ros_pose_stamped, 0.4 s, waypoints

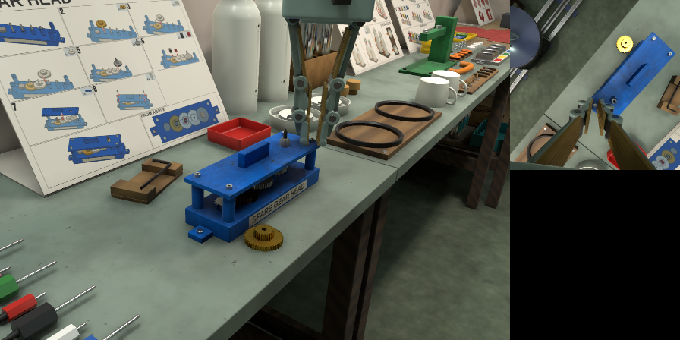R 790 181 92, 0 0 -100, 83 56 0, 14. Base. Camera 464 774 331, 53 -73 -42, -80 -60 4
pose: {position: {x: 0.7898, y: 0.1807, z: 0.0915}, orientation: {x: 0.469, y: 0.883, z: -0.001, w: 0.000}}
gripper: {position: 0.0138}
base: {forward: 0.0000, left: 0.0000, turn_left: 0.000}

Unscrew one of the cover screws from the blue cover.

pose: {position: {x: 0.7899, y: 0.1808, z: 0.0916}, orientation: {x: 0.726, y: 0.688, z: -0.001, w: 0.000}}
